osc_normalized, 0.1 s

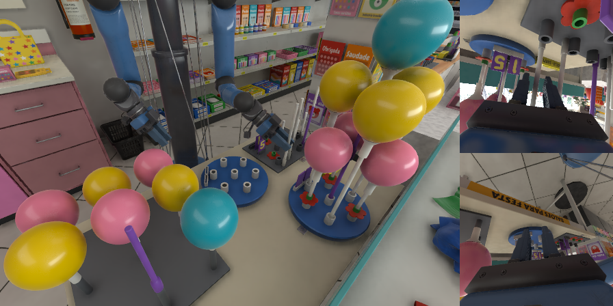R 365 -126 875, 29 50 -82, -87 50 0, 24. L 548 288 871, 65 53 -55, -64 77 0, 30. Base. Camera 1042 -146 1314, -73 30 -62, 37 93 1

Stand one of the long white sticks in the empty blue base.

[0.000, 0.000, 0.000, 0.000, 0.000, 0.000, 0.48, 0.000, 0.000, 0.000, 0.000, 0.000, 0.000, 1.00, 0.000, 0.000, 0.000]
